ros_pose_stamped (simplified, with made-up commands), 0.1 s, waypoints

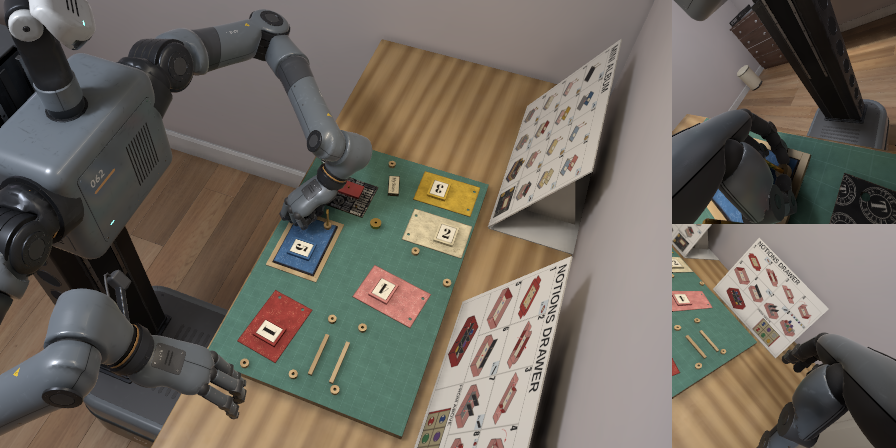R 439 -302 305, -1 0 -100, 97 25 0, 96, tips 17 -13 122, 29 106 123, 6 107 125, -18 107 121. L 370 211 23, -1 1 -100, 63 77 0, 4, tips 16 -31 107, 25 -58 109, 6 -45 63, -14 -42 57. Base. Camera 760 -568 1205, -22 55 -81, 93 38 0
right_pose: {position: {x: 0.4394, y: -0.3016, z: 0.3048}, orientation: {x: -0.611, y: -0.792, z: 0.000, w: 0.004}}
right_gripper: {position: 0.0960}
right_thumb: {thumb_x: 0.0169, thumb_y: -0.0127, thumb_z: 0.1219}
right_index: {index_x: 0.0291, index_y: 0.1060, index_z: 0.1235}
right_middle: {middle_x: 0.0056, middle_y: 0.1070, middle_z: 0.1246}
right_ring: {ring_x: -0.0180, ring_y: 0.1068, ring_z: 0.1211}
left_pose: {position: {x: 0.3701, y: 0.2115, z: 0.0231}, orientation: {x: -0.336, y: -0.942, z: -0.002, w: 0.004}}
left_gripper: {position: 0.0039}
left_thumb: {thumb_x: 0.0164, thumb_y: -0.0313, thumb_z: 0.1074}
left_index: {index_x: 0.0249, index_y: -0.0579, index_z: 0.1091}
left_middle: {middle_x: 0.0056, middle_y: -0.0455, middle_z: 0.0629}
left_ring: {ring_x: -0.0135, ring_y: -0.0423, ring_z: 0.0568}
base: {forward: 0.0000, left: 0.0000, turn_left: 0.000}

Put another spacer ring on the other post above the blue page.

right_pose: {position: {x: 0.4395, y: -0.3011, z: 0.3051}, orientation: {x: -0.612, y: -0.791, z: -0.001, w: 0.004}}
right_thumb: {thumb_x: 0.0168, thumb_y: -0.0127, thumb_z: 0.1219}
left_pose: {position: {x: 0.3706, y: 0.2116, z: 0.0230}, orientation: {x: -0.334, y: -0.943, z: -0.005, w: 0.004}}
left_gripper: {position: 0.0000}
left_thumb: {thumb_x: 0.0174, thumb_y: -0.0333, thumb_z: 0.1074}
left_index: {index_x: 0.0249, index_y: -0.0549, index_z: 0.1081}
left_middle: {middle_x: 0.0056, middle_y: -0.0454, middle_z: 0.0634}
left_ring: {ring_x: -0.0133, ring_y: -0.0420, ring_z: 0.0571}
base: {forward: 0.0000, left: 0.0000, turn_left: 0.001}
